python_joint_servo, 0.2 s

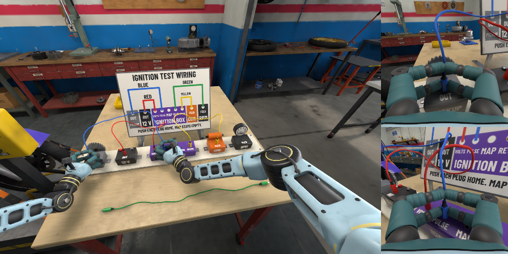R joints 69 16 -114 76 133 47 45, 624 52 87, 86 51 -4, 51 -86 -1, 0, tips 19 -5 107, 19 6 107, -19 11 108, -19 -11 108. L joints 73 62 -121 85 -71 -48 -110, 622 358 86, 99 -16 -2, -16 -99 -4, 0, tips 19 5 108, 19 -6 108, -19 -12 108, -19 11 108. Torso joints 724. Base. Camera 135 -12 594, 75 -11 -65, -15 -99 0
right.servo_j([1.210, 0.281, -1.993, 1.331, 2.316, 0.816, 0.785])
right.gripper.move(0.000)
right.move_thumb(0.019, -0.005, 0.107)
right.move_index(0.019, 0.006, 0.107)
right.move_middle(-0.019, 0.011, 0.108)
right.move_ring(-0.019, -0.011, 0.108)
left.servo_j([1.274, 1.081, -2.117, 1.487, -1.232, -0.843, -1.916])
left.gripper.move(0.000)
left.move_thumb(0.019, 0.005, 0.108)
left.move_index(0.019, -0.006, 0.108)
left.move_middle(-0.019, -0.012, 0.108)
left.move_ring(-0.019, 0.011, 0.108)
torso.move(0.724)
base.move(0.000, 0.000, 0.000)

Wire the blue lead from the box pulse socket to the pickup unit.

right.servo_j([1.215, 0.286, -1.993, 1.345, 2.319, 0.823, 0.779])
right.move_thumb(0.019, 0.002, 0.102)
right.move_index(0.019, -0.005, 0.099)
right.move_middle(-0.019, -0.001, 0.098)
right.move_ring(-0.019, 0.001, 0.098)
left.servo_j([1.275, 1.087, -2.116, 1.495, -1.235, -0.846, -1.917])
left.move_thumb(0.019, -0.002, 0.102)
left.move_index(0.019, 0.006, 0.098)
left.move_middle(-0.019, 0.000, 0.099)
left.move_ring(-0.019, 0.000, 0.099)
